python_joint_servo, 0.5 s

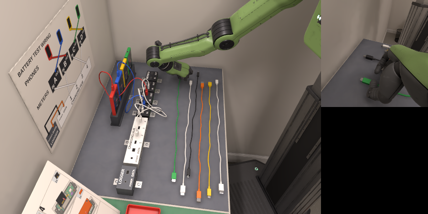R joints 28 21 41 -112 -168, 353 -432 22, -17 -41 -89, -93 36 1, 7, tips 18 31 107, 18 63 108, 7 43 74, -10 40 66. Torso joints 852. Base. Camera 655 488 824, -15 -67 -73, -98 22 0
arm.servo_j([0.482, 0.369, 0.713, -1.956, -2.926])
arm.gripper.move(0.007)
arm.move_thumb(0.018, 0.031, 0.107)
arm.move_index(0.018, 0.063, 0.108)
arm.move_middle(0.007, 0.043, 0.074)
arm.move_ring(-0.010, 0.040, 0.066)
torso.move(0.852)
base.move(0.000, 0.000, 0.000)

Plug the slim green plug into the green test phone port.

arm.servo_j([0.498, 0.373, 0.662, -1.917, -2.930])
arm.move_thumb(0.017, 0.030, 0.107)
arm.move_index(0.018, 0.063, 0.107)
